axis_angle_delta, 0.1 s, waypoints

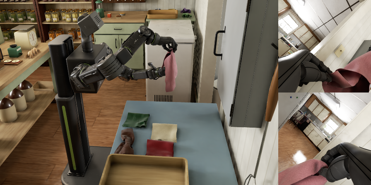R 547 -61 1178, 43 15 -89, 83 31 46, 0, tips 14 36 102, 20 48 104, 5 47 104, -9 36 47, -18 35 43. L 539 56 1011, 23 -95 19, -88 -29 -37, 0, tips 13 -35 106, 22 -41 105, 4 -41 106, -8 -36 47, -18 -35 43. Base. Camera 561 -1469 1675, -13 87 -47, 99 13 -3

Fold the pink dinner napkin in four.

right position: 0.3 -2.2 -1.3; rotation: -0.03 0.24 -0.97 0.7; gripper: 0.1; thumb: 0.0 0.3 -0.1; index: -0.1 -0.1 0.0; middle: 0.0 -0.1 0.0; ring: 0.0 -0.1 0.0; little: 0.0 0.0 0.0
left position: 0.8 0.6 2.3; rotation: 0.93 -0.36 -0.06 12.5; gripper: 0.0; thumb: 0.1 -1.7 -0.6; index: -0.3 0.7 -0.3; middle: 0.0 0.7 -0.4; ring: 0.0 0.0 0.0; little: 0.1 0.1 0.1
base: 0.1 0.0 0.0
